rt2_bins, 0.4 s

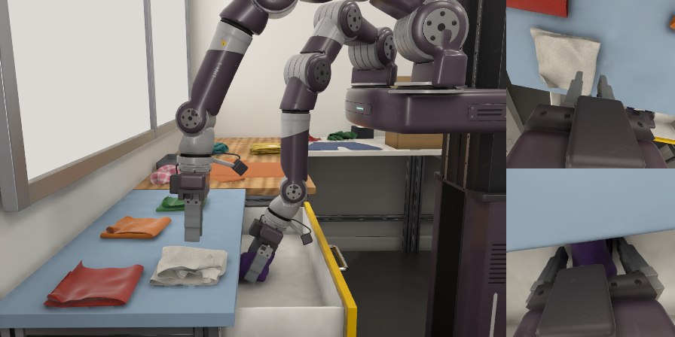R 393 8 695, 46 1 -89, 3 -100 1, 94. L 501 199 854, 5 7 -100, 1 -100 -7, 30. Base. Camera 376 994 1136, 1 -98 -19, -100 -1 -1

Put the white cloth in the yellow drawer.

0 122 128 139 128 128 128 1 128 128 128 128 128 128 174 128 128 128
